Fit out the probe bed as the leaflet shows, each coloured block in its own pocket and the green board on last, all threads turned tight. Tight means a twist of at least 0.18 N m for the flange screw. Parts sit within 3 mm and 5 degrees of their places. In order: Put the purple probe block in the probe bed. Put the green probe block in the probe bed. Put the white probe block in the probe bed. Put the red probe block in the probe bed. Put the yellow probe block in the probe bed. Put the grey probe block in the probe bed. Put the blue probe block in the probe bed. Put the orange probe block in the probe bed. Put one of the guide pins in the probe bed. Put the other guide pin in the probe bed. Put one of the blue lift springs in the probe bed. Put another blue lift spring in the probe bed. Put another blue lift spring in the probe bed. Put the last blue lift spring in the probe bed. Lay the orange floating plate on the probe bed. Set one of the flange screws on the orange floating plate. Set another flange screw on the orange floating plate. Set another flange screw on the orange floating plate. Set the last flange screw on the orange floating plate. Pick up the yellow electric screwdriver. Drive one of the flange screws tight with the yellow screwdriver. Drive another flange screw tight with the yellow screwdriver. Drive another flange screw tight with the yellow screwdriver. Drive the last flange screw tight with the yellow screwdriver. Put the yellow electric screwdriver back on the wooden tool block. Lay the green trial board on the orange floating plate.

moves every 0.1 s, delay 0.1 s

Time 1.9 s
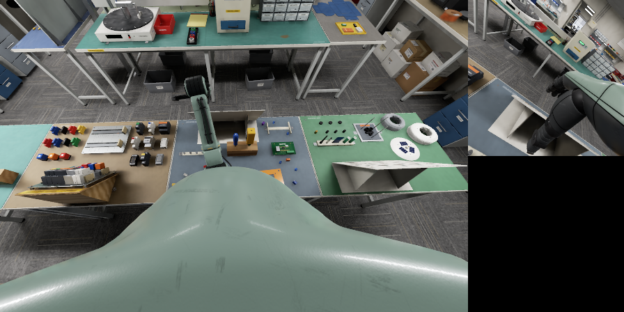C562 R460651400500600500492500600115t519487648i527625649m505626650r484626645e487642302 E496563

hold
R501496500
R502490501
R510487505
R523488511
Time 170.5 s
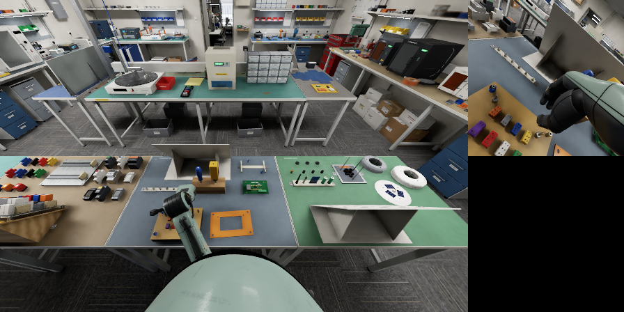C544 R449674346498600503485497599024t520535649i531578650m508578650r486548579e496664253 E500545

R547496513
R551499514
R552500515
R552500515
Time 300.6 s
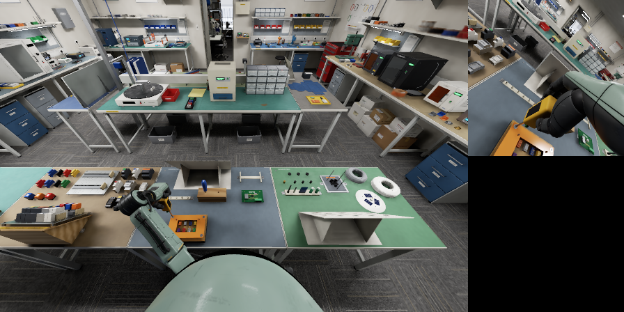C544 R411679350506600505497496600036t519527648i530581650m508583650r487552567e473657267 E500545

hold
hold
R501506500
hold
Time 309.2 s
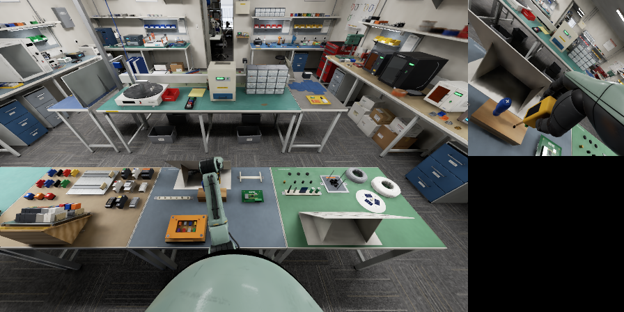C544 R475677392509599506499495600036t519526649i530580650m508582650r487552567e494656282 E500545

R500512500
R500516500
R500521499
R500529498
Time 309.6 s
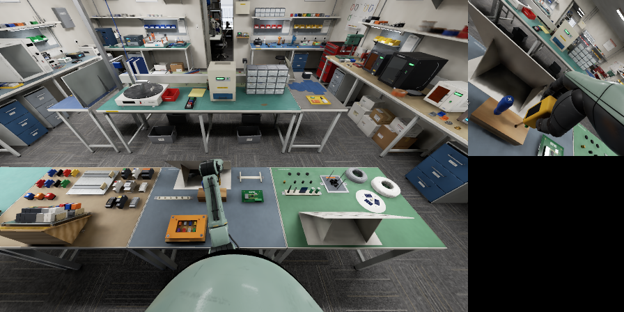C544 R475681393509599507499493600036t515527648i530580650m508583650r487552567e494657281 E500545

R501536498t506527493i499487496m499486495
R501538500
R500514503
R500504498t503528492m500487496
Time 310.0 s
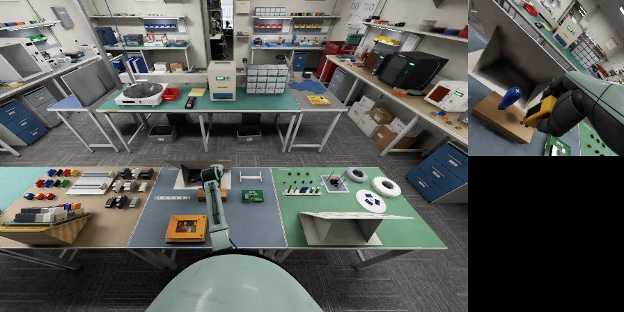C544 R475693391509599505499495600036t517526649i531580650m508583649r487552567e495658276 E500545

hold
hold
R500500501t502528493
hold
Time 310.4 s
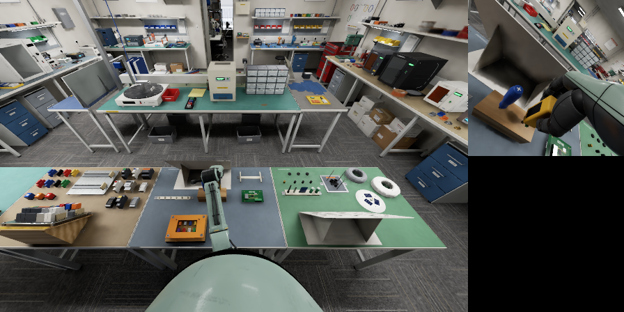C544 R475694391509599505499495600036t517526649i531580650m508583650r487552567e495658277 E500545

hold
hold
R500497499t501528493i498487497
R500497499
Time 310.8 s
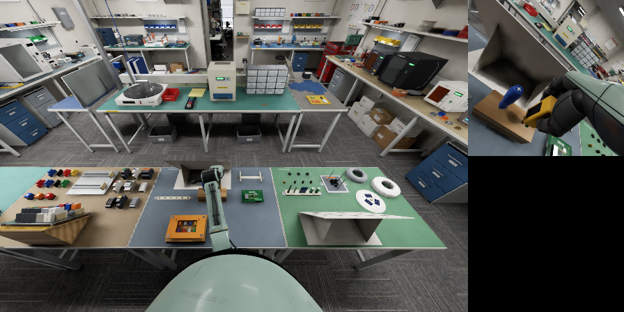C544 R475693392509599505499495600036t516526649i531580650m508583650r487552567e495658277 E500545

hold
hold
R500500499t501521495i499491497m499490497
Rt501507499i500497499m500496499
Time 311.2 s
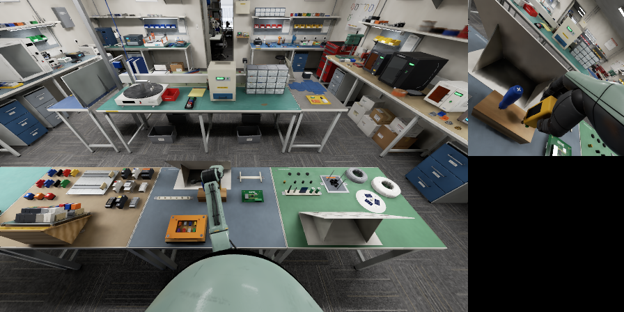C544 R475694391509599506499494600036t515526649i531580650m508583650r487552567e495658277 E500545

Rt500499500i500501500m500501500
hold
Ri500501500m500501500
Rt500500499i500501500m500501500
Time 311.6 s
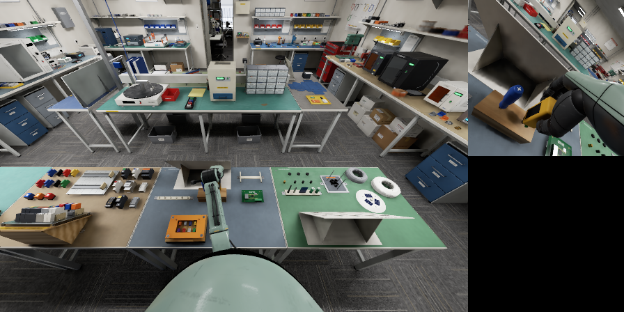C544 R475693391509599506499495600040t515524649i531582650m508585650r487552567e495658277 E500545

Rt500498500i500503500m500503500
Rt501495500i500509500m500506500r500498504
Rt503495500i500509500m500507500r500497507
Rt503498500m500504500r500497509
Rr500499507
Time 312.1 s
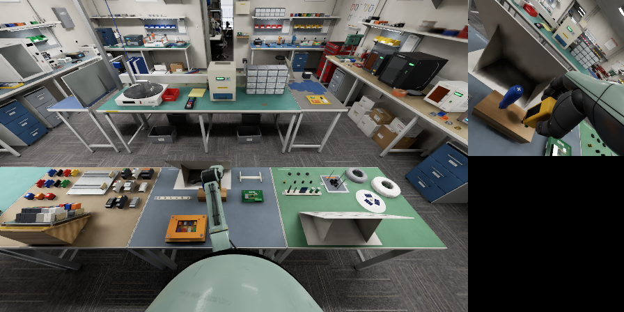C544 R475693391509599505499495600053t518519649i531591650m509592650r487549574e495658277 E500545

Rt501501500r500500505
R500499500t501501500r500500503
R500493500
R500486500r500500501
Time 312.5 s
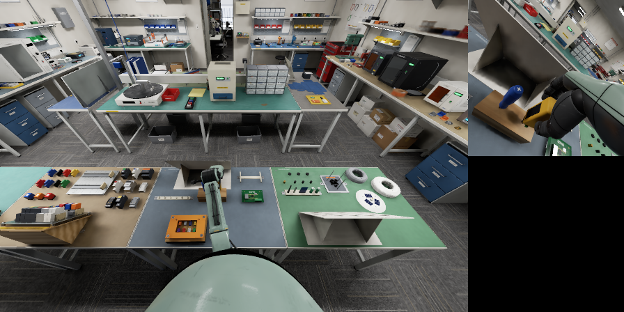C544 R475693391509599505499495600052t519520648i531592650m509592650r487549579e495658277 E500545

R500476500
R503468500
R515464498499500501500
R529466497
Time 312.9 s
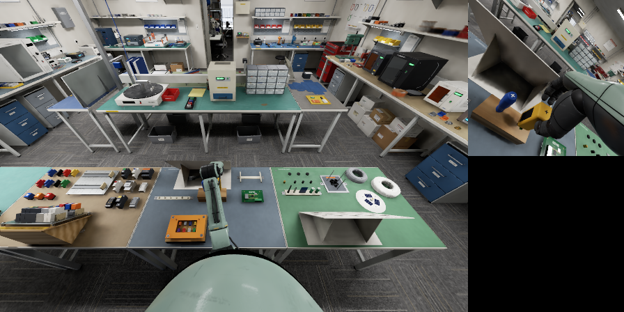C544 R477681391509599506499494600052t519521649i531592650m509592650r487549579e495657280 E500545

R542476496499500501500
R551488495499500501500
R555495495499500501500
R555498495499500501500
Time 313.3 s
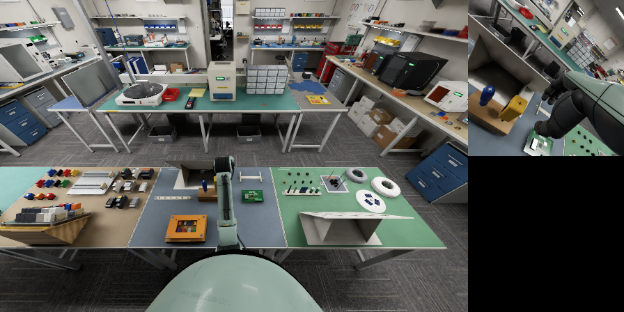C544 R496672389507600505499495600052t519521649i531592650m509592650r487549579e502657281 E500545

R554501495499500501500
R553506495499500501500
R551515495499500501500
R548524495499500501500
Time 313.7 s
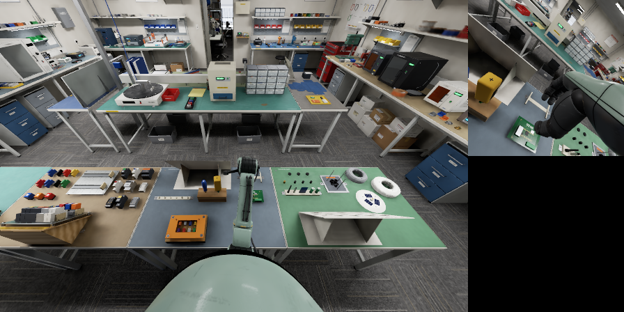C544 R523675387504600503498497600052t519521649i531592650m509592650r487549579e511657280 E500545

R541534496
R533541497499500501500
R525547497
R519551498500501500500
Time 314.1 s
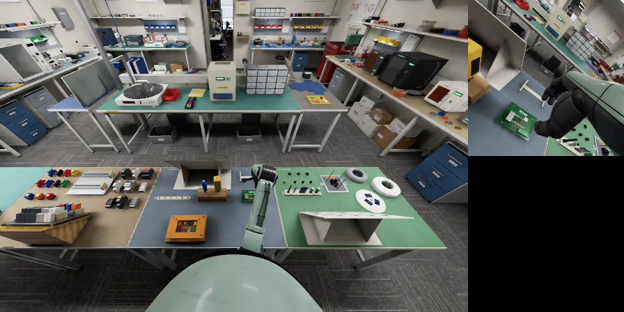C544 R537690386502600502498498600052t519521649i531592650m509592650r487549579e515658276 E500545

R513553498500501500500
R508552499500500501500
R505547499
R502540500
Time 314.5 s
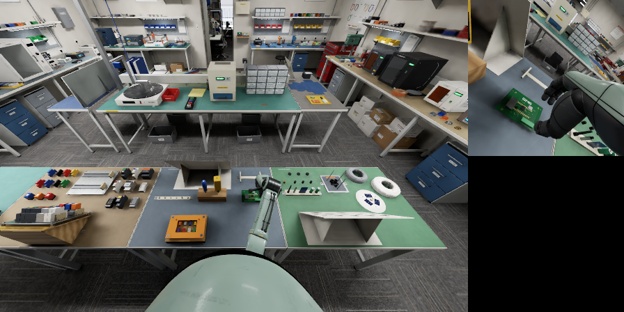C544 R543713385500600500499500600052t519521649i531592650m509592650r487549579e517659275 E500545

R500530500500500500500
R500519500
R499509501
R499504500
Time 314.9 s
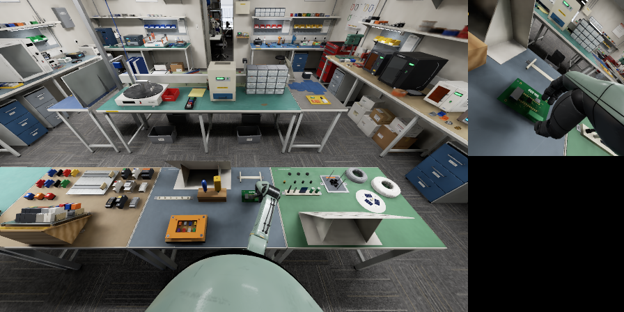C544 R543725385500600500498500600052t519521649i531592650m509592650r487549579e517658275 E500545

hold
hold
hold
hold
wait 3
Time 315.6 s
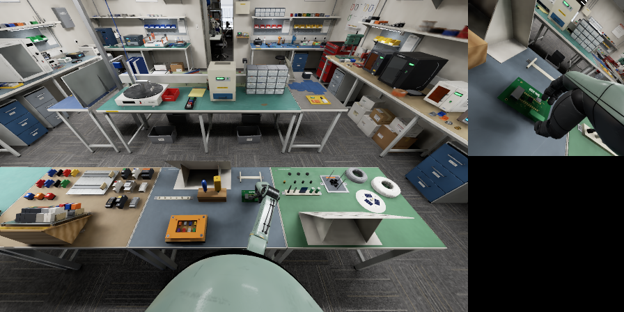C544 R543725385500600500499500600052t519521649i531592650m509592650r487549579e517658275 E500545

R500501501
hold
hold
hold
R496504500t500502500i500498500m500497500
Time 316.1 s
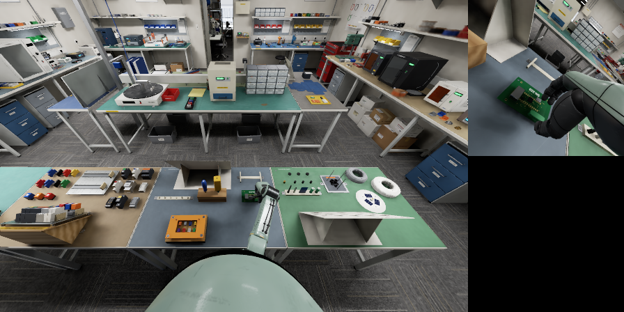C544 R543726385500600501499499600052t519521649i531592650m509592650r487549579e517658275 E500545

R493508500t500505500i500494500m500494500
R493512500
R495514500t500504500i500494500m500494500
R497512500t500504500i500496500
